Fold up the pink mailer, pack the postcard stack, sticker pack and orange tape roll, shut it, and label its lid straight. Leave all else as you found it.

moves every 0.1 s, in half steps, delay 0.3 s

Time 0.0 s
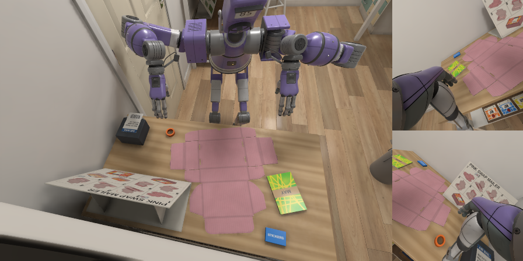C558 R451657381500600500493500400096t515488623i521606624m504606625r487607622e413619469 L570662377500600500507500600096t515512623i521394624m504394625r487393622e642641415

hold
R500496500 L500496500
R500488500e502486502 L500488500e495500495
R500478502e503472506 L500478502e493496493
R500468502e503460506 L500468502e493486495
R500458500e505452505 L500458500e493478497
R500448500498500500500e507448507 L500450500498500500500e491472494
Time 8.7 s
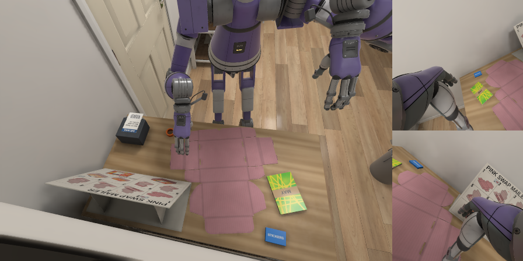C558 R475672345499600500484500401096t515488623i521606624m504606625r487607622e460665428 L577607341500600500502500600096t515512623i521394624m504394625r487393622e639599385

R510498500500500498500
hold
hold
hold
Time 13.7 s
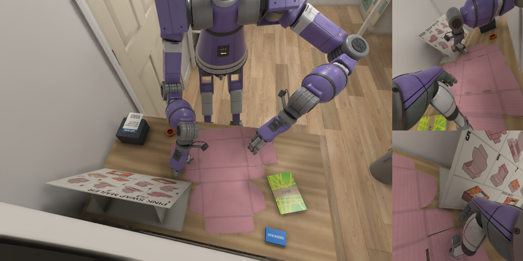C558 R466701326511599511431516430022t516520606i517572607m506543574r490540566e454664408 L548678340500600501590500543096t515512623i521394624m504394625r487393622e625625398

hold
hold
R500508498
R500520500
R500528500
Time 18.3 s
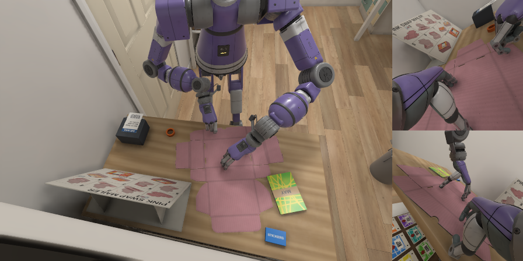C558 R500701374504598479518479404022t516521606i516573608m506544574r490540566e430660450 L521701334497600498592504539096t515515622i521394624m505397625r487393622e602642388

Lm498490500
Lm498489500
R497500496 L501534504m497489499
R491500496 L496534503t501495502m497488499 B500503500
R485500497 L489534504 B500506501
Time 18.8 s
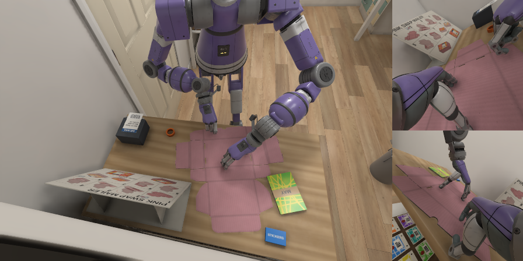C558 R500701374504598479518479404022t516521606i516573608m506544574r490540566e430661449 L522701334496600497592505538096t515513623i521394624m505396626r487393622e603642388

R481500497 L482534503m497488499 B500509501
R477500498 L478532504 B501511502
R471502499 L475530507505502493500t501493502m499498500 B501513502
R469502500500502500500 L473530507m500500501 B500514503
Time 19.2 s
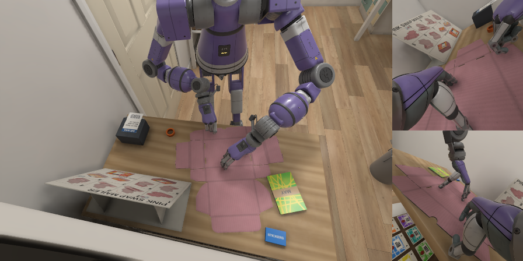C558 R499701374504598479518479404022t516521606i516573608m506544574r490540566e430659449 L521702334497600498592503539096t515514622i521394624m503387625r487393622e603643387

R469502500 L472530505t501492503m500502501 B500515503
R469500500 L473530507m501504501 B500514502
R473500499 L477530506t501492503m501506502 B501512502
R477500498 L483530505m501508502 B501510502
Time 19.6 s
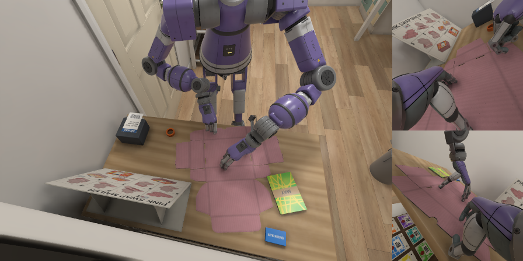C558 R499701374504598479518479404022t516521606i516573608m506544574r490540566e430656450 L521702334498600498592502539096t515514622i521394624m502385624r487393622e604643386

R482502499 L489530506504502497500t502491503m501510503 B500508501
R489500498 L497530505m501512503
Lm501513503
Lt501490503m502515503
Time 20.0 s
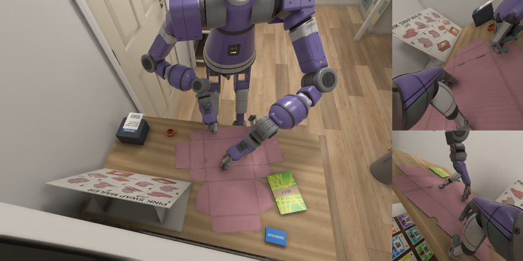C558 R500701373504598479519479404022t516521606i516573608m506544574r490540566e431652450 L521702334498600498592502539096t515514622i521394624m503385623r487393622e605645384

Lm502516503
Lt501489503m502517503
Lt501488504m502518504
Lt501487504m502519504
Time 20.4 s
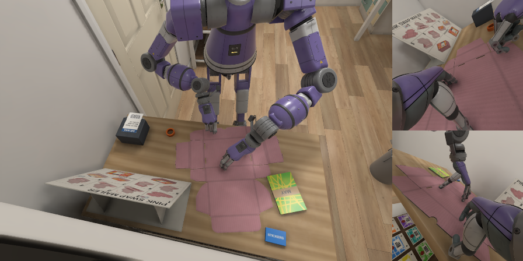C558 R499700373504598479519479404022t516521606i516573608m506544574r490540566e431652450 L521702334498600498592503539096t515515622i521394624m503387623r487393622e605645384

Lt501486504m502521504
Lt500485504m502522504
Lm503523504
Lt500484504m502524504
R500504498 L500502498500500500500m502524503
R504520497502500500500 L500508498t500483504m502525503
R507536497504500501500 L502520498
